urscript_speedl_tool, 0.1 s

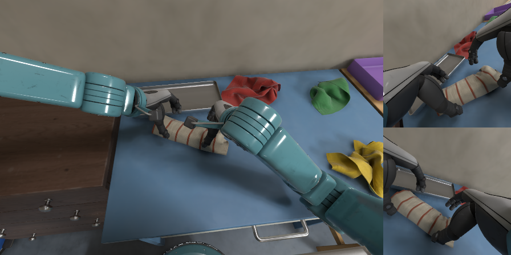R 47 406 284, -29 95 8, 27 0 96, 76, tips 15 1 124, 22 92 126, 4 92 125. L -57 405 312, 29 95 -8, -27 0 -96, 76, tips 15 -1 124, 21 -92 126, 4 -92 126. Base. Head -6 54. Camera 1262, 0 81 58, 100 0 0

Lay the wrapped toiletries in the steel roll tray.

speedl(in_tool([0.000, 0.000, 0.000, 0.00, 0.00, 0.00]), a=5) # right
rq_move(45) # right
set_thumb([-0.001, -0.021, 0.000]) # right
set_index([0.000, 0.018, 0.000]) # right
set_middle([0.000, 0.018, 0.000]) # right
speedl(in_tool([-0.001, -0.001, 0.010, 0.00, 0.00, 0.00]), a=5) # left
rq_move(46) # left
set_thumb([-0.002, 0.019, 0.000]) # left
set_index([0.001, -0.013, 0.002]) # left
set_middle([-0.006, -0.012, 0.002]) # left
set_base([0.000, 0.000, 0.00])
set_head([0.00, 0.00])
